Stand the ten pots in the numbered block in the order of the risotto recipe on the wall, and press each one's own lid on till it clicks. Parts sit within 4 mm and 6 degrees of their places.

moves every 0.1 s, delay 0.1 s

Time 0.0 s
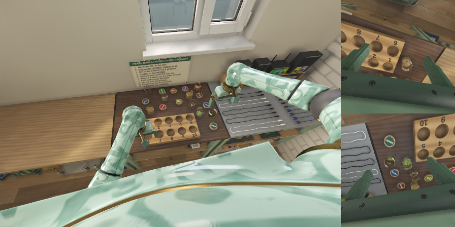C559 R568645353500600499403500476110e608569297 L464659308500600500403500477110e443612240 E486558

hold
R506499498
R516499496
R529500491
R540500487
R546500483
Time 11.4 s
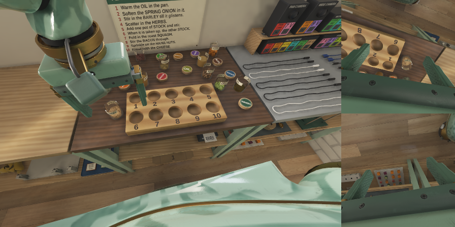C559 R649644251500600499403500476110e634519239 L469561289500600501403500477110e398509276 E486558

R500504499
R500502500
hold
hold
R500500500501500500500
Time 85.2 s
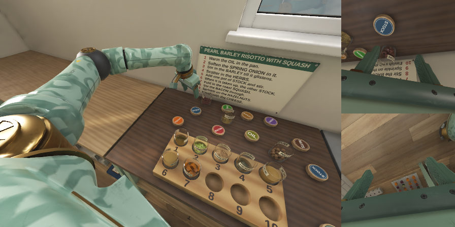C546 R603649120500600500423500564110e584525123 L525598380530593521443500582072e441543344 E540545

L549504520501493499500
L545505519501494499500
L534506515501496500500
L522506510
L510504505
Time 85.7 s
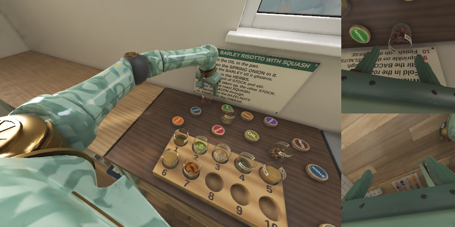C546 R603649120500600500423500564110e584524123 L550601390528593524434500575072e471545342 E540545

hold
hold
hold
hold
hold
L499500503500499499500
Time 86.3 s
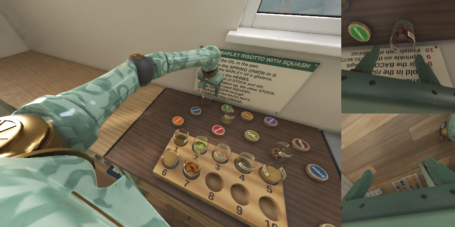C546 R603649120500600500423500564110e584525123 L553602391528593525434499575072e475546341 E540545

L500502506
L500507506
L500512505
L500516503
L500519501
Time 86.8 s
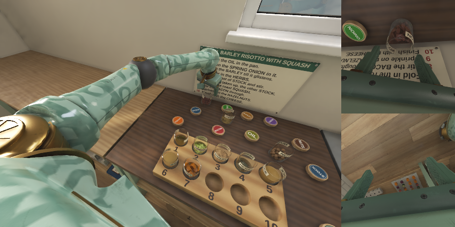C546 R603649120500600500423500564110e584525123 L553606394528593525433500575072e477548340 E540545

L500517500
L499514500e503503499
L500509500
L500504500
hold
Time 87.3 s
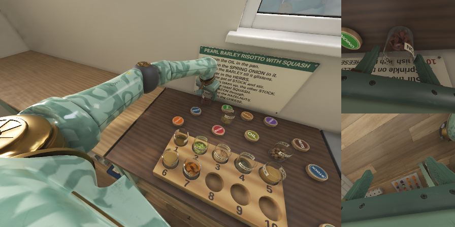C546 R603649120500600500423500564110e584525124 L553614394528593525433500575072e478551339 E540545

hold
L499499500500500500468
hold
hold
hold
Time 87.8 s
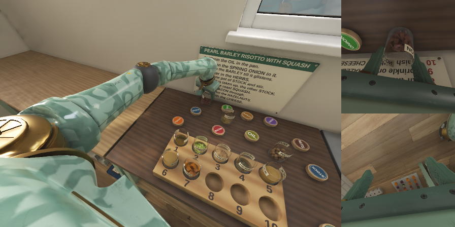C546 R603649120500600500423500564110e584525124 L553614394528593525433500575055e478551339 E540545

hold
hold
hold
L500488498500501500500
L499476493500503500500
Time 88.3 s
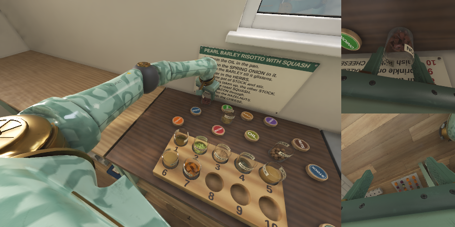C546 R603649120500600500423500564110e584525123 L553614393528593525433500575055e478551339 E540545

L497467480500508500500
L496464466499513500500
L494468456499516500500
L494474450500516501500
L493482446499516501500
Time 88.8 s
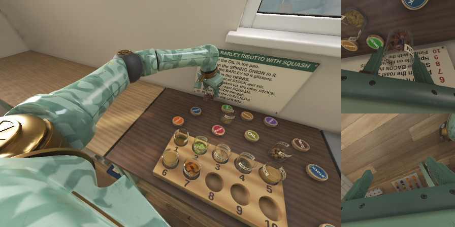C546 R603649120500600500423500564110e584525123 L551597378533592520449500586055e466544343 E540545

L493486445499516500500
L492489444499516500500e481491502
L492490443499516501500
L493492442499516501500
L493493442499516500500
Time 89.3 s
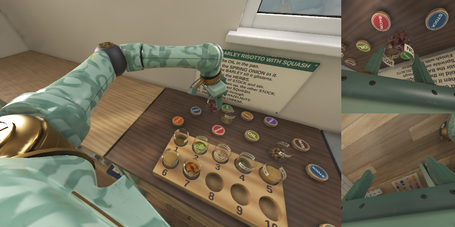C546 R603649120500600500423500564110e584525123 L547590349536593510476499597055e455540345 E540545

L492493442499516500500
L492492442499516500500
L492492443500516501500
L492493443500516501500
L492495441499516500500
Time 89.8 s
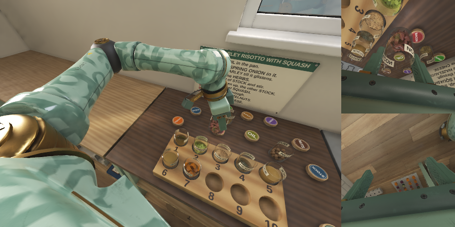C546 R603649120500600500423500564110e584525123 L542586319537593499504499600055e453537345 E540545

L492498442499516500500
L491501442499516500500
L491506443499516501500
L492516449500516501500
L494524458500514500500
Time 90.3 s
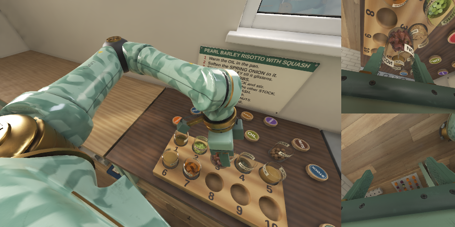C546 R603649120500600500423500564110e584525124 L537587289535593488533500594055e462536344 E540545

L496525473499509500500
L497521488499504500500
L499512496500502500500
L499504499
hold
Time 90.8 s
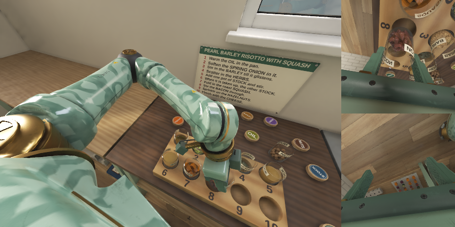C546 R603649120500600500423500564110e584525123 L536597279534593483544500590055e469544342 E540545

hold
hold
hold
hold
L500501502
L499504504
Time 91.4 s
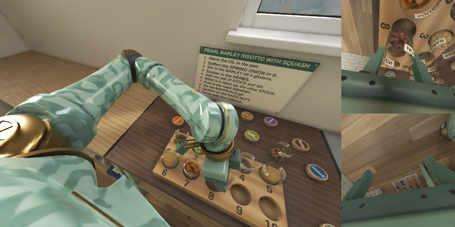C546 R603649120500600500423500564110e584525123 L536597279534593484544500590055e469544342 E540545

L499507505
L499509504
L499511502
L499512500
L499513500
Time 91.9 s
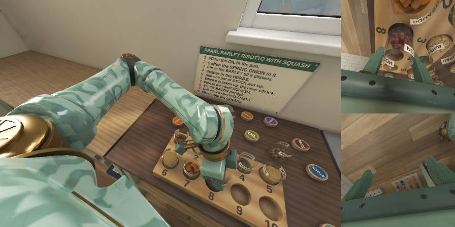C546 R603649120500600500423500564110e584525123 L536601281534593483544500590055e467547343 E540545

L499513500
L500511500
L500508500
L500504500
L499501500
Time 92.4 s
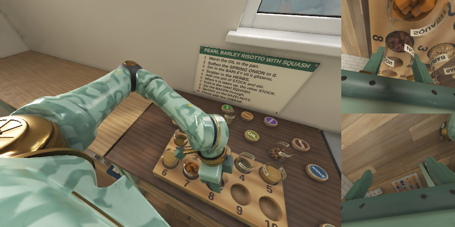C546 R603649120500600500423500564110e584525123 L536608281534593483544500590055e467552342 E540545

hold
hold
L499501500500500500513
L500499500
L500492500
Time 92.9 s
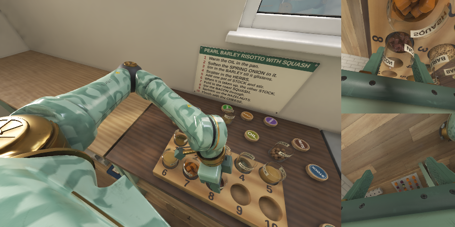C546 R603649120500600500423500564110e584525124 L536608281534592483544500590063e466553342 E540545

L500483500
L500473499
L500467499
L500471499
L500480500
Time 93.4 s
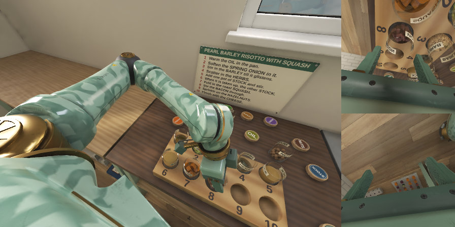C546 R603649120500600500423500564110e584525124 L536598281534593484544500590068e467545343 E540545

L500490500
hold
hold
hold
B500499500
B500494500
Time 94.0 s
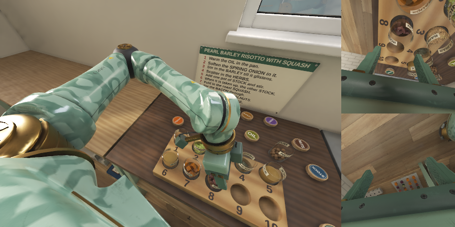C546 R603649120500600500423500564110e584525124 L536593281534593484544500590068e467540343 E540545

B501488499
B501481499
B502475499
B502469499
B502463499
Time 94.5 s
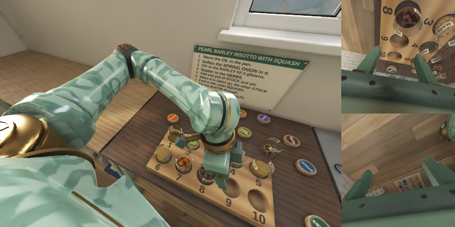C546 R603649120500600500423500564110e583525124 L536593281534593483544500590068e466540344 E540545

B502458498
B503455498
B503451498
B503448498
B503446498
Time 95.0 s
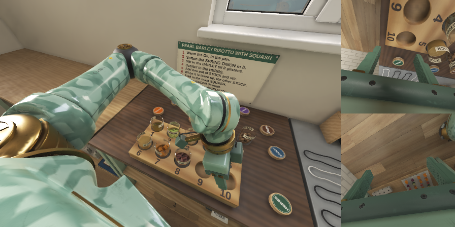C546 R603649120500600500423500564110e582525125 L536593281534593483544500590068e465540344 E540545

B503445498
B503444498
B503444498
B503446498
B503448498
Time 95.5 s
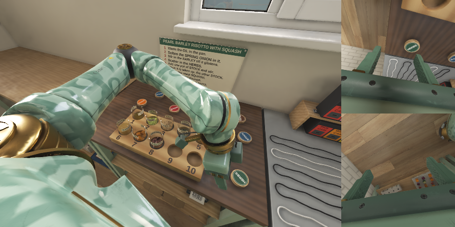C546 R603649120500600500423500564110e582525125 L536593281534593484544500590068e465540345 E540545

B503452498
B503455498
B503458498
B502463498
B502468499
